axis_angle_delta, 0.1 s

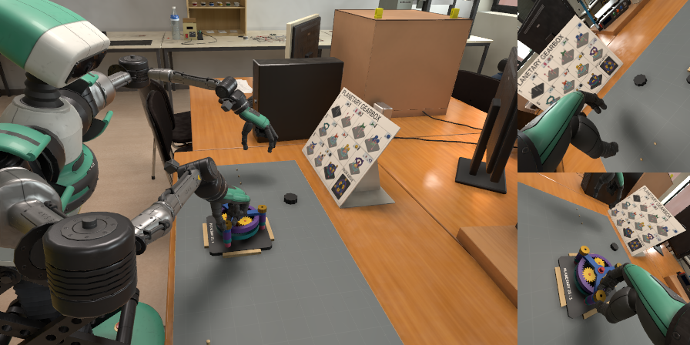R 456 -60 828, -1 0 -100, 71 71 -1, 15, tips 14 32 123, 24 63 125, 6 61 124, -10 42 56, -22 42 51. L 596 297 862, 0 0 -100, -96 28 0, 67, tips 15 -6 124, 24 -88 125, 6 -87 125, -10 -40 66, -21 -39 60. Base. Camera 401 -784 1377, 16 86 -49, 98 -17 2

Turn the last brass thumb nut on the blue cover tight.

right position: 0.0 0.2 0.0; rotation: -0.01 -0.02 -1.00 24.3; gripper: 0.0; thumb: 0.6 2.7 -1.2; index: -0.3 -1.7 -0.7; middle: 0.0 -1.2 -0.5; ring: 0.0 0.0 0.0; little: 0.1 0.0 0.0
left position: 0.0 0.0 -0.1; gripper: 6.6; thumb: 0.0 0.0 0.0; index: 0.0 0.0 0.0; ring: 0.0 0.0 0.0; little: 0.0 0.0 0.0
base: 0.0 0.0 0.0
